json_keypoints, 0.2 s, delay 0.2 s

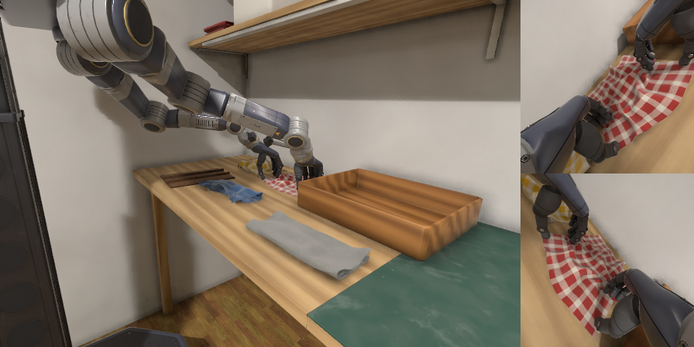R 632 -84 778, 6 3 -100, 90 44 7, 45, tips 15 16 125, 21 76 125, 4 76 125, -13 76 122, -28 79 109. L 631 101 777, 6 -2 -100, -95 31 -6, 40, tips 15 -19 124, 21 -74 126, 4 -74 125, -13 -75 122, -28 -77 109. Base. Camera 0 -721 1070, 56 78 -27, 82 -58 1
{"right": {"points": [624.6, -88.4, 897.3, 603.0, -98.5, 775.3, 661.2, -70.0, 779.9], "thumb": [14.9, 16.1, 124.5], "index": [20.8, 76.0, 125.4], "middle": [4.0, 76.2, 125.3], "ring": [-12.5, 76.3, 121.8], "little": [-27.5, 78.6, 109.2]}, "left": {"points": [624.5, 103.0, 897.0, 602.7, 109.8, 775.5, 659.8, 91.4, 779.0], "thumb": [14.8, -19.3, 124.5], "index": [21.1, -74.3, 125.7], "middle": [4.3, -74.4, 125.3], "ring": [-12.7, -75.0, 122.1], "little": [-27.8, -77.3, 109.1]}, "base": [0.0, 0.0, 0.000]}

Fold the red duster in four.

{"right": {"points": [631.7, -84.0, 895.0, 614.8, -92.4, 773.8, 659.7, -70.4, 776.4], "thumb": [14.8, 23.6, 124.6], "index": [20.8, 67.1, 125.4], "middle": [4.1, 67.3, 125.3], "ring": [-12.5, 67.5, 121.7], "little": [-27.5, 69.8, 109.2]}, "left": {"points": [630.3, 101.8, 895.6, 615.7, 106.1, 774.6, 656.5, 93.0, 776.8], "thumb": [14.8, -26.8, 124.5], "index": [21.1, -63.2, 125.7], "middle": [4.3, -65.2, 125.3], "ring": [-12.6, -63.9, 122.0], "little": [-27.8, -67.6, 109.1]}, "base": [-0.2, -0.2, 0.000]}
